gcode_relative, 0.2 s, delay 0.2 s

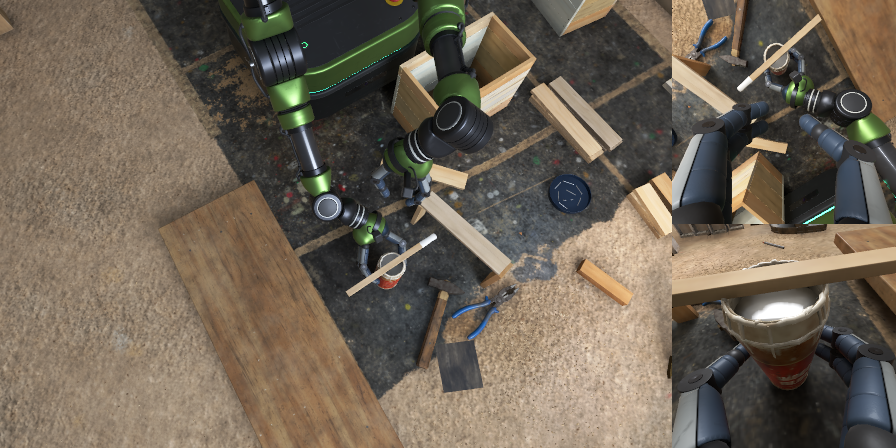R 707 -239 78, 86 -6 -50, -7 -100 0, 64, tips 0 -41 145, 12 41 147, -12 41 147. L 619 -187 336, 15 -14 -98, -68 -73 0, 33, tips 0 26 145, 12 -24 147, -12 -24 147. Camera 847 -480 1233, -26 16 -95, 53 85 0

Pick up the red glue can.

T1 G91 G1 X0.0 Y-0.4 Z-0.2 A0.0 B0.0 C0.0 S46.6
T1 M100 (thumb) 0.0 13.9 -2.1
T1 M100 (index) 0.0 -6.0 -0.9
T1 M100 (middle) 0.0 -5.2 -1.4
T2 G91 G1 X0.0 Y0.0 Z0.0 A0.0 B0.0 C0.0 S33.8
